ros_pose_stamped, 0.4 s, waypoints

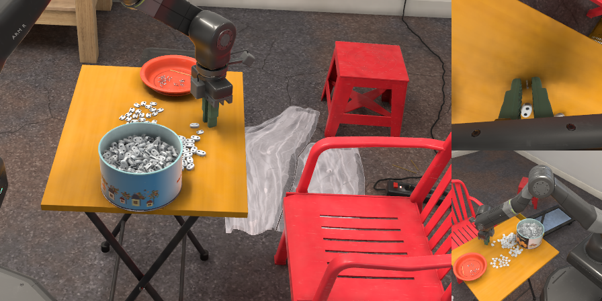R 563 387 12, 0 0 -100, 50 -87 0, 12. Camera 545 -931 969, 4 78 -62, 100 0 5
pose: {position: {x: 0.5634, y: 0.3868, z: 0.0121}, orientation: {x: 0.966, y: 0.259, z: 0.002, w: 0.000}}
gripper: {position: 0.0123}

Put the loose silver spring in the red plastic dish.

pose: {position: {x: 0.5639, y: 0.3862, z: 0.0120}, orientation: {x: 0.965, y: 0.261, z: 0.001, w: 0.001}}
gripper: {position: 0.0093}
